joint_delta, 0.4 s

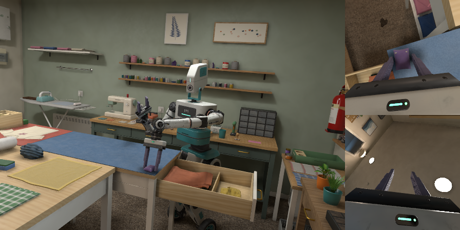R joints 19 22 -11 120 131 -16 140, 504 -107 500, 49 57 66, -85 12 52, 60. L joints 92 21 -96 41 81 -76 42, 705 295 164, 27 15 -95, 37 -93 -5, 66. Torso joints 299. Base. Camera 1539 1365 724, -66 -73 -17, -75 66 8

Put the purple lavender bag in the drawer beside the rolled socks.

L500500500500500500500494 B500500500
